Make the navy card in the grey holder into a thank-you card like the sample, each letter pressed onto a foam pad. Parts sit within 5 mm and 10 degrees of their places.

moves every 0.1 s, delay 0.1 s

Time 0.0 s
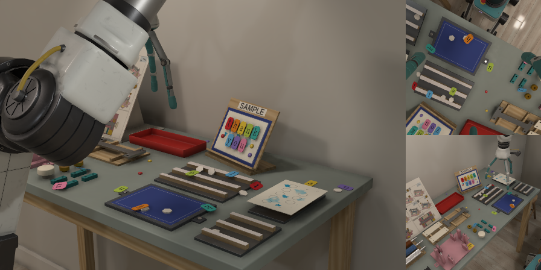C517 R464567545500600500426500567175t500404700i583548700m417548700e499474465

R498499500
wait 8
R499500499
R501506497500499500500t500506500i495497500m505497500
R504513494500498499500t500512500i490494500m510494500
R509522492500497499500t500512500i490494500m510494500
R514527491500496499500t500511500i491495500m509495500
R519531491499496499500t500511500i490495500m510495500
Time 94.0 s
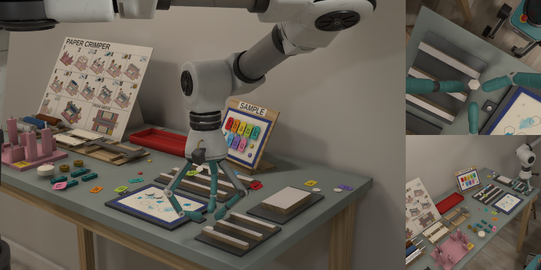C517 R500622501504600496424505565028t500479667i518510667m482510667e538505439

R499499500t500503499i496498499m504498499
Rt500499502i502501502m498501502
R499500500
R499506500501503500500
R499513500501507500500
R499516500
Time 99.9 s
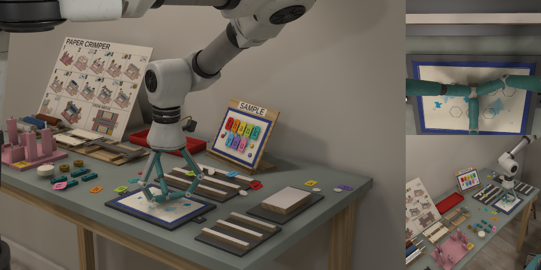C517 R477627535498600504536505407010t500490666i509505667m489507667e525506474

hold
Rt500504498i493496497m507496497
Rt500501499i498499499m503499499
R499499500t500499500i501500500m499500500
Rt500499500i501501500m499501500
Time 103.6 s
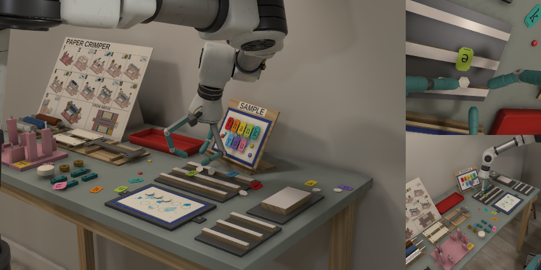C517 R492620583483595524444470577046t500471667i525514667m475515667e517518483

R499506501
R499513503
R499515503
R499512502
R499508500
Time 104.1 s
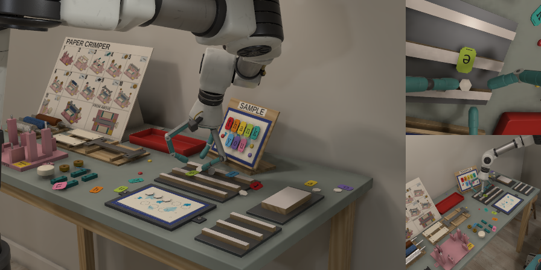C517 R493624584482595524444470577046t500471667i525514667m475515667e516521484

R498505500
R496503503
R493501506
R490499508
R488499509
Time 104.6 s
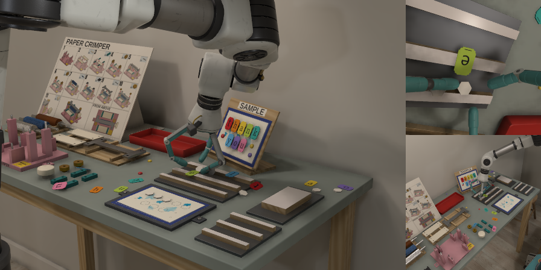C517 R492627585482595524444470577046t500471667i525514667m475515667e514523485

R487499510
R488499510
R489499509
R489499508
R492499506
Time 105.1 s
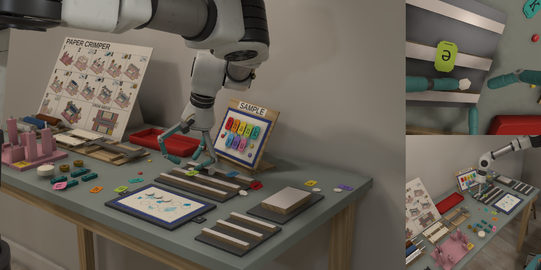C517 R487627589482595524444470577046t500471667i525514667m475515667e511524489

hold
hold
hold
hold
hold
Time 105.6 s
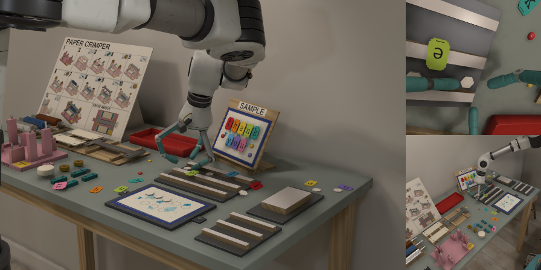C517 R486627590482595524444470577046t500471667i525514667m475515667e509524490

hold
R499499500
R498499502
R495499504
R492499507
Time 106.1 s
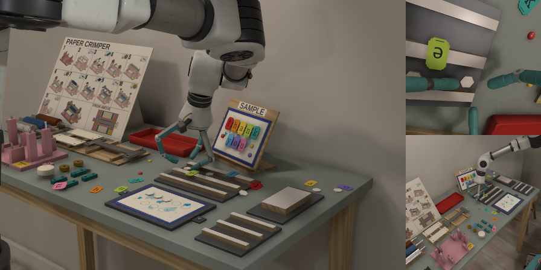C517 R486627591482595524444470577046t500471667i525514667m475515667e509524490

R490499508
R489498508
R491498506
hold
R498499501
